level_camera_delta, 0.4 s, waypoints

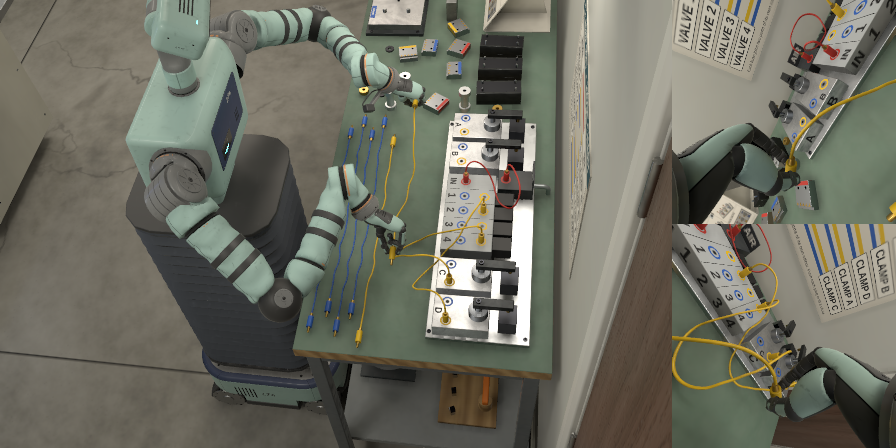R -65 1479 992, -3 94 -35, 97 -5 -23, 3, tips 13 27 105, 13 49 106, 6 37 55. L 9 1481 1440, 8 94 34, -99 4 12, 2, tips 12 -30 105, 13 -52 106, 6 -37 55. Base. Camera 1615, -11 80 59, 99 13 0

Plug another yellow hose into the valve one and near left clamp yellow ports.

R543454547532505490497t501507498i501493498m500500500 L526454471467495502498t501494499i501506498m500500501 B500500500
